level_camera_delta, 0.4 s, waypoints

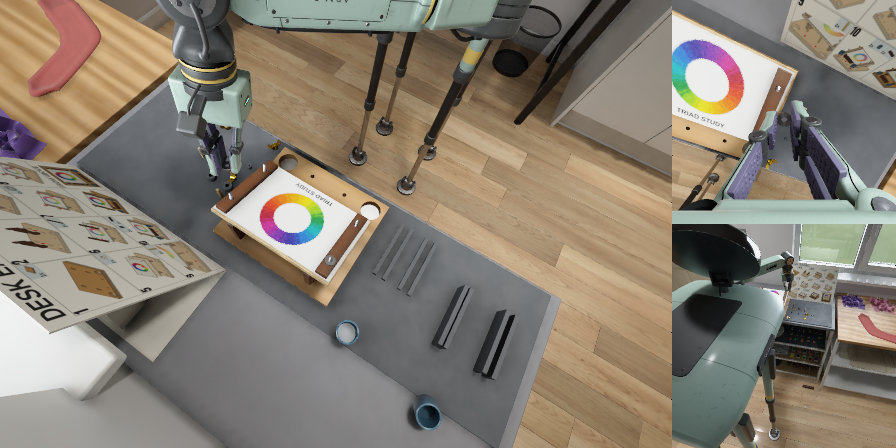R -157 425 282, -12 98 -19, -98 -9 16, 15. Base. Camera 1375, 4 92 38, 100 -5 0

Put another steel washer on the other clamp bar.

R507498473498488505498 B500500500
